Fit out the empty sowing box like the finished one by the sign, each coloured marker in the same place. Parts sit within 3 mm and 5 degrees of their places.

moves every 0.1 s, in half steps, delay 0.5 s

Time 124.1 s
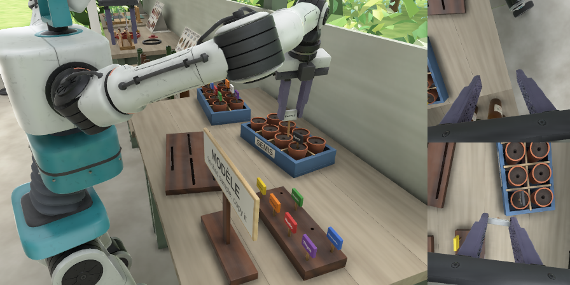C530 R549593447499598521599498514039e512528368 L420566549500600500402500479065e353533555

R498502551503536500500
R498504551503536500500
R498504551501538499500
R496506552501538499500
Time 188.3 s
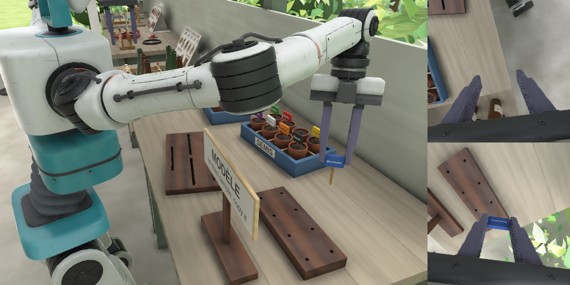C530 R562595395496598481597499475039e511537356 L420566549500600500402500479065e353533555

R505496553499462499500
R505498553500462500500
R505498553501464499500
R505500553500464497500
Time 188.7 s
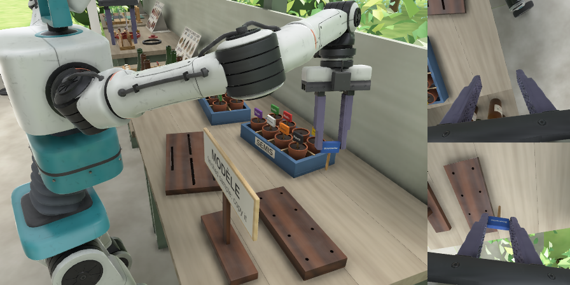C530 R564594406503598480600498504039e513534362 L420566549500600500402500479065e353533555

R505500553499462499500
R506500554499462499500
R506500554499464499500
R505500553499464499500
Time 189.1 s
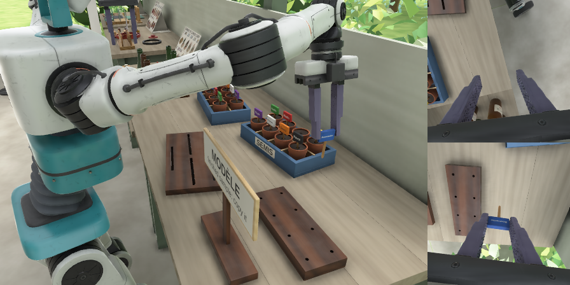C530 R565593418510598482594497533039e515533369 L420566549500600500402500479065e353533555

R505500553501462499500
R505500553501462499500
R505500553499464499500
R506500554499464499500
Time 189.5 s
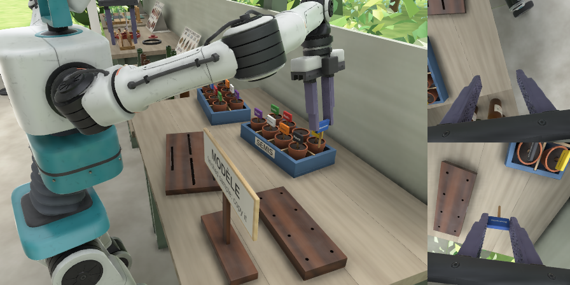C530 R566593430515598484581497559039e516532377 L419566549500600500402500479065e353533555

R506498554500462497500
R503500554500462497500
R503502554499464499500
R503502554499464499500
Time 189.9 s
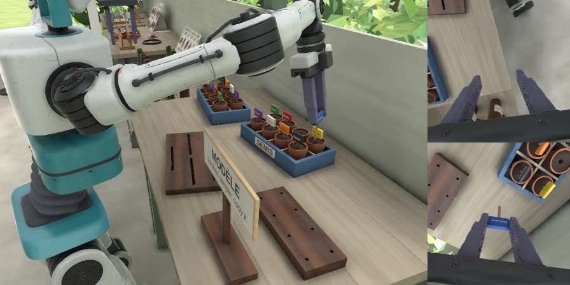C530 R567593442520597489561497579039e516533384 L419566548500600500402500479065e353533555

R503504554500462497500e497496532
R505506553500462497500e497500532
R505506553500464497500
R503510554499464499500
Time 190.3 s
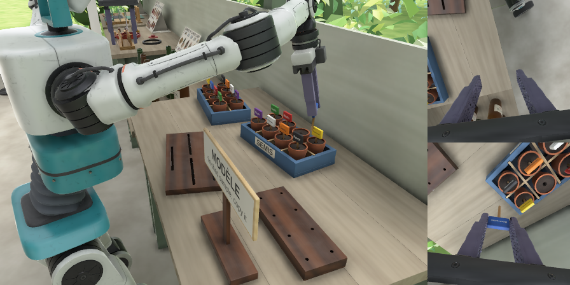C530 R568593454524597495535497594039e516533392 L419566548500600500402500479065e353533555

R502512552499464499500
R504518551500462497500
R504524548499462496500
R503530541497464497500
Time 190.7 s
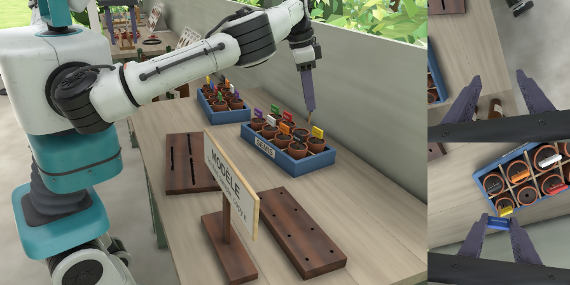C530 R569595466525597501507497600039e516534400 L419566549500600500402500479065e353533555

R501536534499466499500
R502534523501470499500
R501530510500476497500
R500516503499488499500
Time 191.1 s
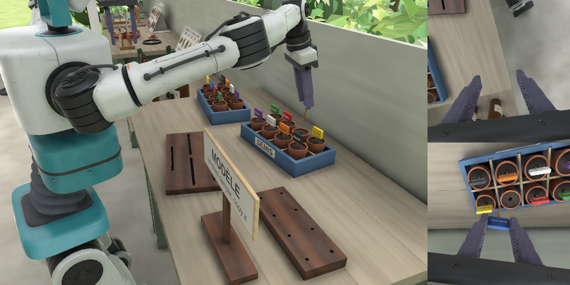C530 R569598478526596507478499597039e515538408 L419566549500600500402500479065e353533555

hold
hold
hold
R499516499500500503500
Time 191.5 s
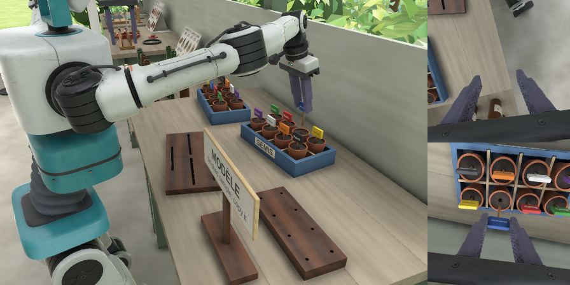C530 R569606483525596512456500590039e515542410 L420566549500600500402500479065e353533555

R499532499498500504500
R500534500
R500528500
R500526500
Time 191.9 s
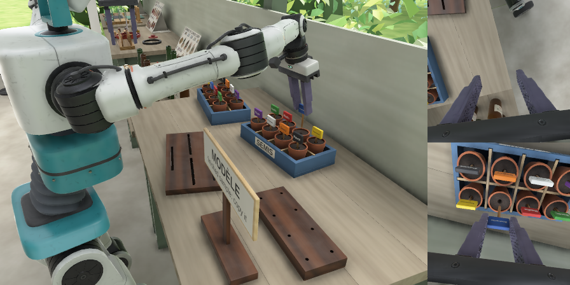C530 R569607483525596512455500589039e515543410 L419566549500600500402500479065e353533555

R501528499
R501528499
R500520500
R500510500
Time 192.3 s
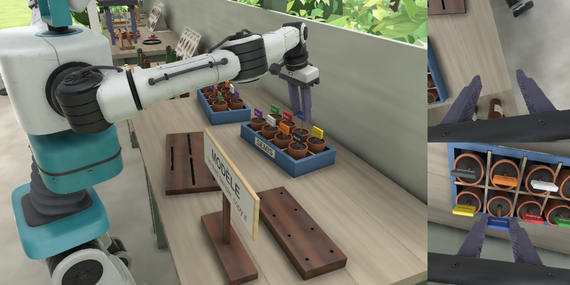C530 R569613483523597511455500589039e515546411 L420566549500600500402500479065e353533555

hold
hold
R500500500500500500511
hold
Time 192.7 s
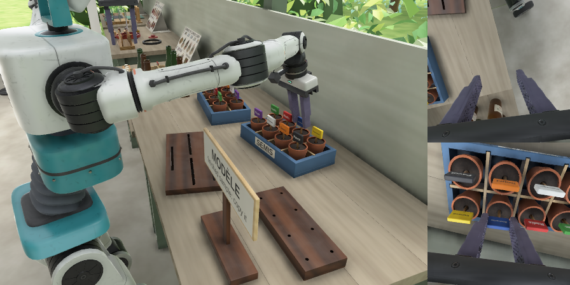C530 R569619483523597512455500589039e516549411 L420566549500600500402500479065e353533555

hold
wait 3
R500496500
R500470500
R496442498
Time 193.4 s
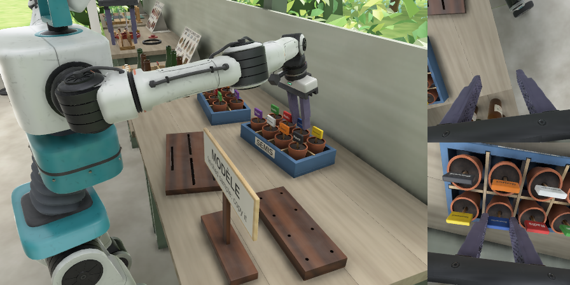C530 R569619483523597511455500589049e516549411 L419566549500600500402500479065e353533555

R477432483
R455438466
R441448454
R433456448e503460421
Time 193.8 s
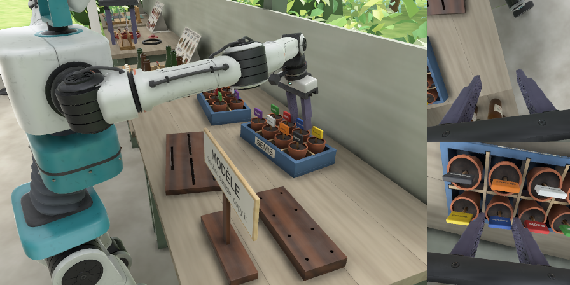C530 R569618483523597511455500589050e516548410 L420566549500600500402500479065e353533555

R427460445
R427462445
R427464445
R427464445
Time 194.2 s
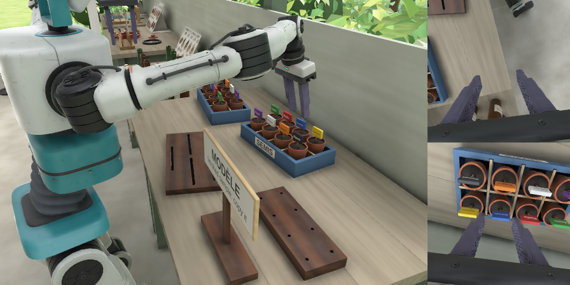C530 R563604478523597512455500589050e517539399 L419566549500600500402500479065e353533555

R427464445
R427464445e484480444
R427464445e481480447
R429470446
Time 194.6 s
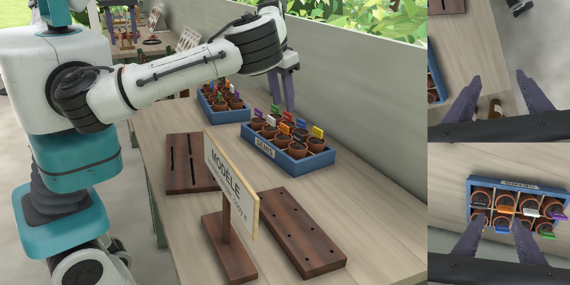C530 R547595466524596512455500589050e516532382 L419566549500600500402500479065e353533555

R442486455
R459502470
R478506485
hold
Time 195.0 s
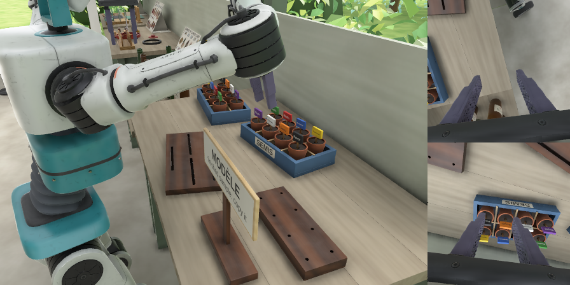C530 R531587453524596512455500589050e513529369 L419566549500600500402500479065e353533555

hold
hold
hold
hold
